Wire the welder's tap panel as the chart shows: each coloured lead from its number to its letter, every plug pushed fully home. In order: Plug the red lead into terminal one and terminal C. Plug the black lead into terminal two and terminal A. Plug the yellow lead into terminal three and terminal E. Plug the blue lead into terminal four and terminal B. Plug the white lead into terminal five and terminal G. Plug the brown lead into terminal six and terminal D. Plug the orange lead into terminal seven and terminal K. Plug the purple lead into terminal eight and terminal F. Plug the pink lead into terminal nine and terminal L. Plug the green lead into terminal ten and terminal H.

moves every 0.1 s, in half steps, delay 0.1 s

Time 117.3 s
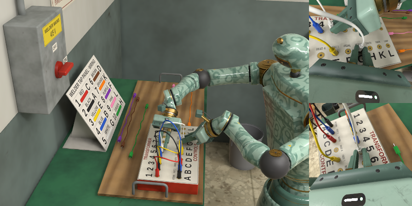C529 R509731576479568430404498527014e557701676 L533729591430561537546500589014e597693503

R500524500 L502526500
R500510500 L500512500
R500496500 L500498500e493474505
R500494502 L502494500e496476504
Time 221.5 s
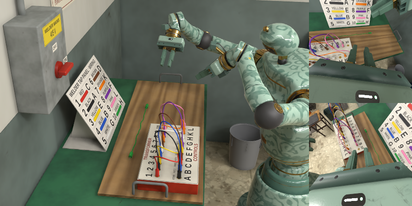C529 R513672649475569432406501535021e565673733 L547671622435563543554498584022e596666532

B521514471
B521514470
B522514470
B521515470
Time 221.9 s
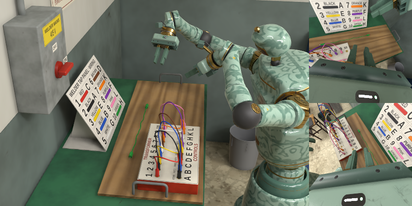C529 R505672656469569435410501543021e564673735 L537671626439563548561498579022e578666532

B520514471
B519513473
B518512475
B515511478
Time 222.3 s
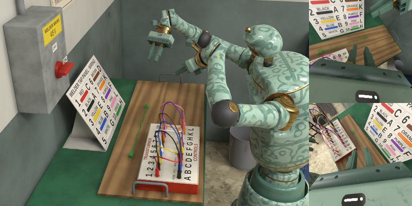C529 R499672664464569438414501551021e564673737 L528671631443563553568498574022e560666534

B513509481
B511507485
B508506489
B505504493
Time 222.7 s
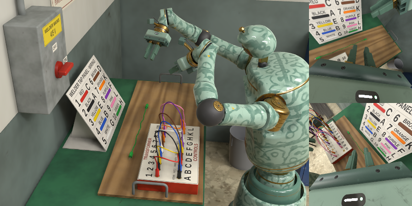C529 R495672669461569440417501555021e564673739 L522671634446563556571498570022e549666536

hold
hold
hold
R502508502506498499530 L501498492496502500530
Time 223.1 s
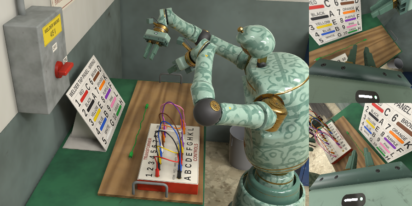C529 R494672669460569440417501556021e564673739 L521671635446563557572498569022e546666537

R502518504512496499500 L498498482492502501500
R501534508522494499500 L495498469488504503500
R501550512530492497500 L495498459482506502500
R499556512537492496500 L494498451478508501500
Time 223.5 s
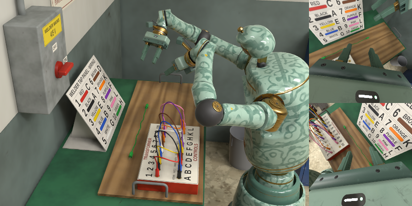C529 R494678671463577447415495553051e564673738 L520671630447566553574504568052e547665535

R499558512539492496500 L494498451477508503500
R500558514539490496500 L494498449477508503500
R500560514539490494500 L494498449477508503500
R498558516539492494500 L492498451475508503500
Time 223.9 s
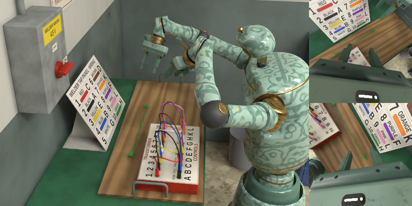C529 R494691673468589468411484544051e561672734 L519671619449573545577517561052e551664530

R498558514537492496500 L492498451476506501500
R500558514537490496500 L494498451478506501500
R500558514537490494500 L494500451480508502500
R501554512537492490500 L494502451480508498500
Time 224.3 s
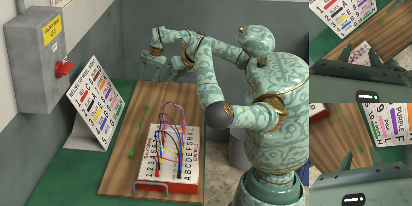C529 R493704677473596492408477532051e558672729 L517671609450579535580528553052e554663527

R501552512536496486500 L493506453483506492500
R501552512534498484500 L495508455487504488500
R501552512534498482500 L495510455487504486500
R501550510535498480500 L495510455487506486500
